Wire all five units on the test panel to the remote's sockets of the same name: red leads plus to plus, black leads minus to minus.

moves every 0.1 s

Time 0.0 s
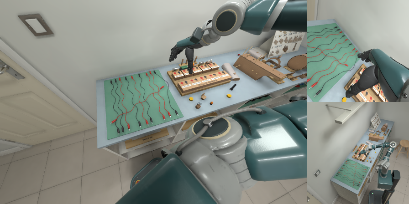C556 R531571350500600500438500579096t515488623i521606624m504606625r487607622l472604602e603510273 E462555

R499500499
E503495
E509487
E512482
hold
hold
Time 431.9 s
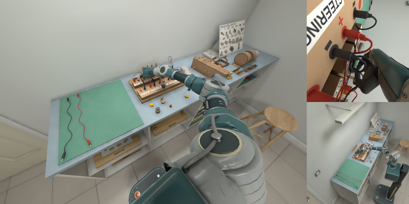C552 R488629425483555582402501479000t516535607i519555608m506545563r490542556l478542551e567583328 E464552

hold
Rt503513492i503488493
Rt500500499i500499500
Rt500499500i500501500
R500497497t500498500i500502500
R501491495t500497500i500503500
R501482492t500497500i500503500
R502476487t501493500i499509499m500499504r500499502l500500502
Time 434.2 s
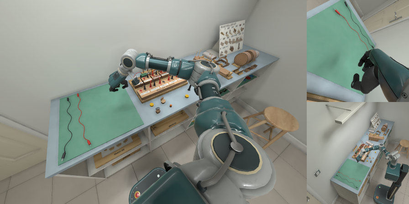C552 R449610360497595531409510459012t517528607i518566608m506543574r490540566l478539559e552566338 E464552

R468499456486497493500
R467499456487496494500
R468499456487496494500
R468499456487497494500e459500501
R468500456487497494500
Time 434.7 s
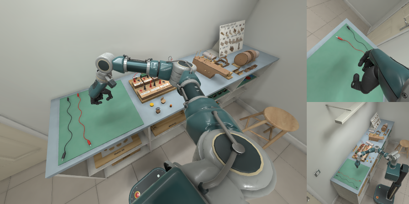C552 R432610336508599507413510451012t517528607i518566608m506543574r490540566l478539559e531567340 E464552

R468500456486497494500
R468501456486496493500
R468503457486496493500
R469511458486496493500e456511486
R471521462485496493500e458516482
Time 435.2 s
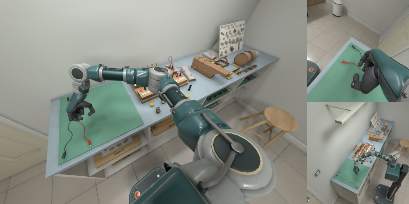C552 R416613312521596481418507442012t517528607i518566608m506543574r490540566l478539559e507571336 E464552

R477534470485496493500e462523479
R482544478485497493500e466527476
R488548484486497494500e469527474
R491546488488497495500
R495537492493498497500
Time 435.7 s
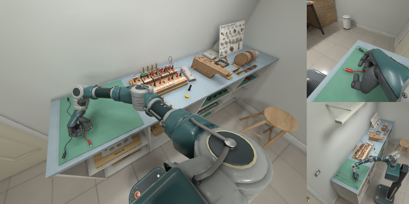C552 R409636302534585459423501437012t517528607i518566608m506543574r490540566l478539559e489584323 E464552

R498526496497499498500
R500512499
R500503499
hold
hold
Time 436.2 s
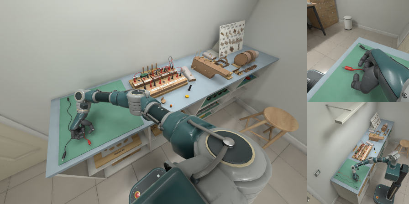C552 R409641302535584458423500436012t517528607i518566608m506543574r490540566l478539559e486587319 E464552

R502503493500499500500
R504507487500498500500
R506511483500498500500
R507512483500498500500
R505511487500498500500
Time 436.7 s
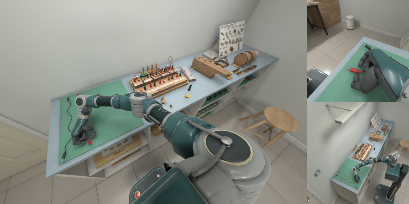C552 R411646295536584459425500434012t517528607i518566608m506543574r490540566l478539559e488591318 E464552

R503510492
R501511496
R501510498
R501507498
Rr500501500l501500500
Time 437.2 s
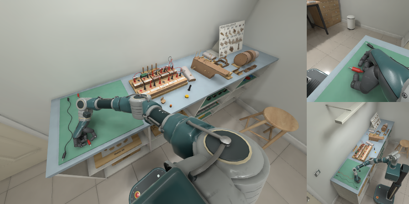C552 R411649294536584460426500433012t518527606i518566607m506543574r490540566l478539559e487593317 E464552

hold
hold
Rt498501500i499500501
hold
R501506498500500499500t498502500i499499501
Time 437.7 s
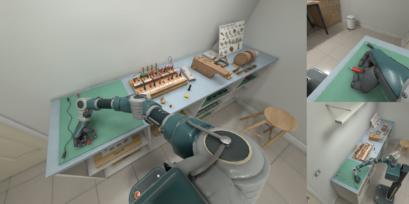C552 R411649294536584460426500433012t518528606i517566607m506543574r490540566l479539559e487593317 E464552

Rt499505501i500496501
hold
Rt499504500i500496500
Ri501495500
hold
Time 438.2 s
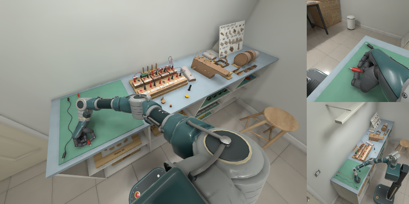C552 R411649294536584460426499433004t519533606i518560607m507543574r490540566l479539559e487593317 E464552

Rt499502501i501496501
Rt499502501i500496501
Rt499503500i500496500
Rt499500500i500499500
Rt499503498i500496498m500500498r500500498l500500499
Rt499506497i501493497m500500497r500500497l500500497
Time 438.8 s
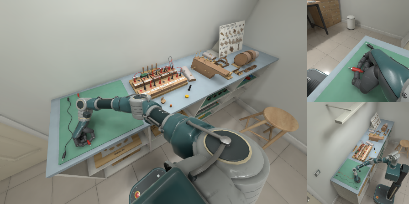C552 R411649294535584460426499433001t519534606i519556607m507544572r490541565l479539558e487593317 E464552

Rt499508497i501493497m500500497
Ri501493497m500500497r500500497l501500497
Rt500508497m500500497r500500497
Rm500500497r500500497l501501498
Rm500500497r500500497l500500498
hold
R503503499m500500497r500501497l500500498
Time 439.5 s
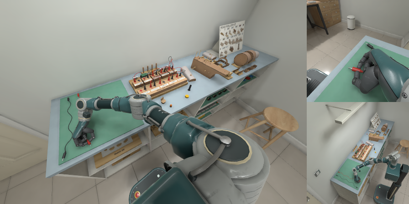C552 R411649294536584460426500433000t519535606i519556607m507544567r490540560l479540554e487593317 E464552

R503499499
R503493499m500500497r500501498l500501498e503495506
R503484498501500500500t500507497m500501498r499501498
R502468496505500504500t500504498i501495498l500501499
R503453494509500508500t500503499i501496499r500501499l500501500
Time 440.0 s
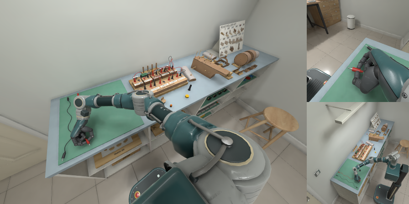C552 R412641293535586463426501433001t518535606i519556608m507544563r490542557l478541551e492589321 E464552

R505445494512501511500m500500501r500501500
R506444493512501511500r500500501l500500501e520470523
R505445492512500511500t500505498i500496497
R504445492512500511500t500506497i500495497
R505446492512500510500i501494497m500500499r500501499l500500499
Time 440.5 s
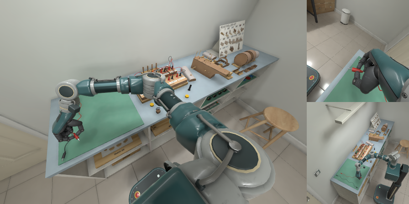C552 R414612291515597484425500434001t518534606i519556608m507544564r490542557l478541552e502574333 E464552

R505446493512500510500t501507497i501494497
R505446493512500511500t501508496i501493496e506464508
R504446493513500511500r500500499
R502447496513501510500t500506497i501495497l501501500
R499449499512500510500i501494497
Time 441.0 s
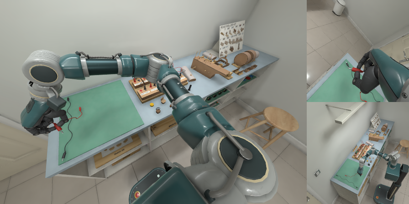C552 R415583290495600507424501435001t518535606i519556608m507544563r490543556l478542551e505555337 E464552

R495455506512500511500t501506497
R490461514513500511500t501504498i501497498
R484469524513500511500m500500501r500500501l500499501
R479476531512500511500e501487499
R475483537512501510500t500504498i500496498
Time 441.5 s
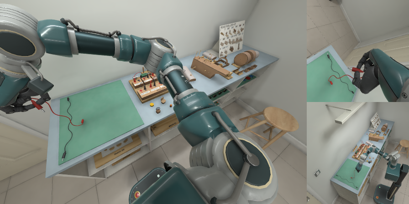C552 R408563301475592529424501435001t518535606i519556608m507544564r490543557l478541552e506544337 E464552

R474487540513501511500t500505498i500495498
R473489540513500511500i501494497
R473489541512500511500t500506497m500500499r500500499
R472488541512500511500t501507496i502493496l500501499
R473489540512500510500t501508496e495501498
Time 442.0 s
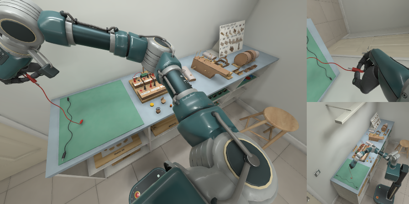C552 R393556324459577549424500436001t518535606i519556608m507544563r490543557l478541551e504544336 E464552

R482492526508500507500i501492496
R493496509m500501500
R499499499501500501500t500507497i500493497
Rt500505498i501496498
Rt500503498
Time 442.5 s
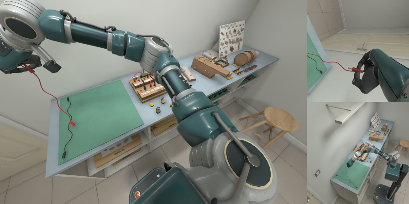C552 R388554332455571554424500436001t518535606i519556608m507545563r490543556l478542551e503544335 E464552

Ri501497498m500499501r500500501l501499501
R500501498
R500501497m500499502l501499501
R500501497
hold
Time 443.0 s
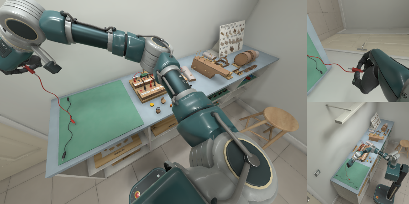C552 R388554332455571554424500436001t518534606i519556608m507544565r490543557l479541552e503544335 E464552

hold
hold
hold
hold
hold
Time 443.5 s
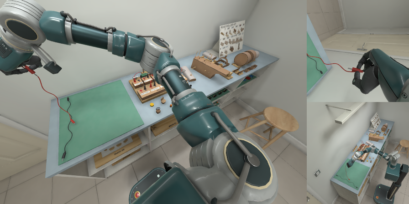C552 R388554332455571554424500436001t518534606i519556608m507544565r490543557l479541552e503544335 E464552

hold
hold
hold
hold
hold
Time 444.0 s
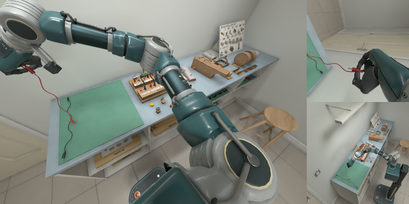C552 R388554332455571554424500436001t518534606i519556608m507544565r490543557l479541552e503544336 E464552

hold
hold
R501488499500498499500
R501476499499496499500
R501470498498494498500
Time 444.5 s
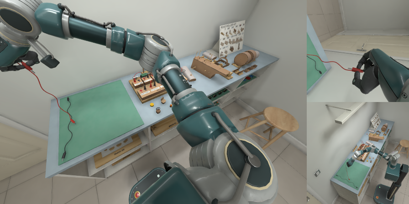C552 R388549332454572552425500433001t518534606i519556608m507544565r490543557l479541552e502542335 E464552

R503473498498494497500
R510481497499494498500
R519488495499495498500
R525485494498495498500
R527476493498495498500
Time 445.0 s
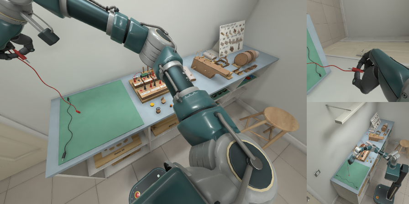C552 R396539330451575545433501426001t518534606i519556608m507544565r490543557l479541552e505538335 E464552

R527472491498494497500t501505499i500496498
R529474491498494497500t501505498i500495497m500501499l500501500e515488502
R536482490498495497500t502506497i501494497m500501498r500500499e523493505
R545493489498495497500t501507497l500501499e531502508
R547507488498494497500t501508496i501493496e536513510
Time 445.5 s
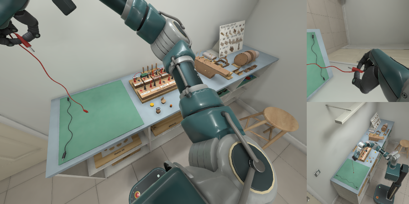C552 R414529326451579537441501419001t519535606i519556608m507545563r490543557l478542551e516535338 E464552

R544518489498494498500
R537525491498494497500
R532527492498495497500
R528525495500501499500
R525523500502508500500
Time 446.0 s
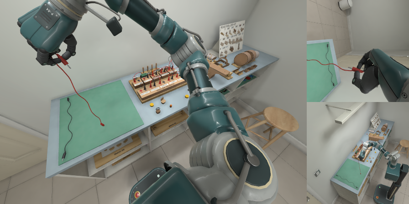C552 R434541322450581532447501415001t519535606i519556608m507545563r490543556l478542551e534545341 E464552

R521525509503512501500
R516530516504513501500
R510533521504514501500t500506497i501494497m500500499r499501499e530513497
R505534522505514501500t500507496i501493496
R503534525505514502500t500506497i501494497
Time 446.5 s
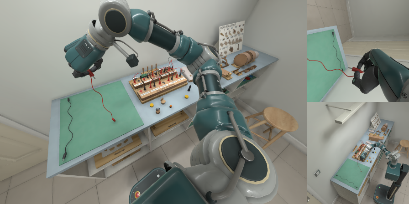C552 R442558332459577549428505431001t518535606i519556608m507545563r490543556l478542551e548553340 E464552

R505533528505514502500
R510529532505514502500t500503499i500497499
R514527535505514502500m500500501r500499501l500499501
R515526536505514502500i501496498m500500502
R515527535505514502500t501504498
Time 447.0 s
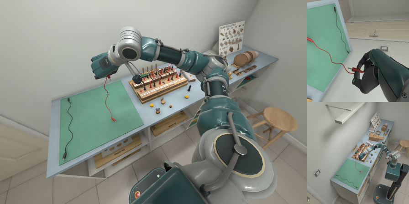C552 R448574351471571565412507453001t518535606i518556608m507545563r490543557l478541551e559560337 E464552

R517528534505514502500t501505498i501495497
R520529532505514502500t501506497i501494497m500500499l501501500
R525532528505514502500t500505497i501495497r500501499l501501499
R528536524505514502500t500506497i501494497
R527538522505514502500t500505498i501495498
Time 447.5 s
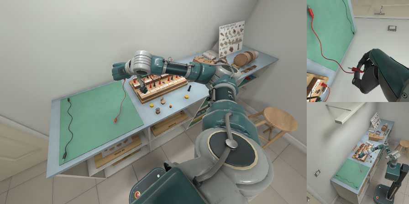C552 R461591368487564576403507478001t518535606i519556608m507545563r490543556l478542551e570567331 E464552

R524540521505514502500t500504498i501496498
R520542521505514502500m500500501l500499501e509514493
R518541520505514502500r500499501
R515532517505514502500
R513523513505514502500
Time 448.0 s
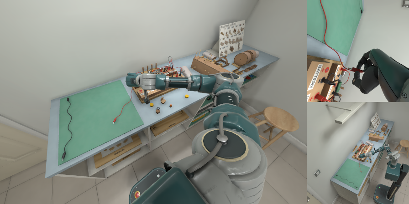C552 R472611380505557582400504504001t518534606i519556608m507545564r490542557l478541552e574573328 E464552

R510520511505514502500t500505498
R508521510504514501500t500504498
R506523508503509501500
R505522506
R503514503
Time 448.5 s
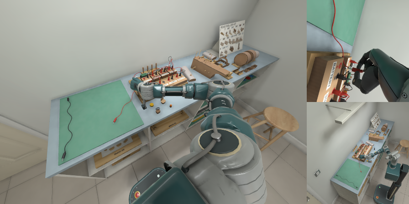C552 R478623386519553583403500523001t518534606i519556608m507545564r490542557l478541552e571582327 E464552

R501505500m500499501l501500501
Rr500500501
hold
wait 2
R500498499
R500497500
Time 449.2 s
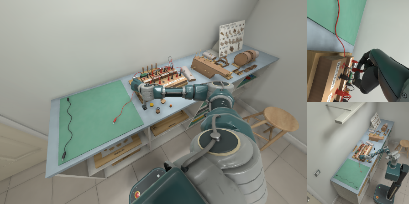C552 R478624386519552583403500522001t518534606i519556608m507544565r490542558l479541553e571582326 E464552

hold
hold
hold
R499505498502500503500
R498511498504500506500
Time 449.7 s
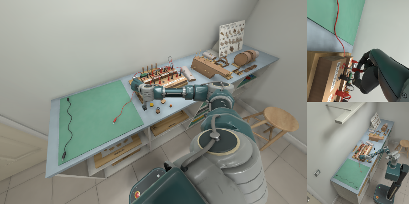C552 R478625387518552584403497522001t518534606i519556608m507544565r490542558l479541553e572583326 E464552

R499511498504500504500
R499507498502500502500i500497498
R499505498t501504499
R500505499e500499501
hold
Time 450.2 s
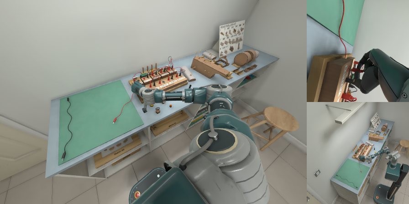C552 R477629387516550585403493522001t518535607i519556608m507544565r490542558l479541553e571585325 E464552

hold
hold
R500501499t501505498i501495498m500500501
R500502499t501508496i501492496
R500503499t502512493i503488493m500501500r500500499
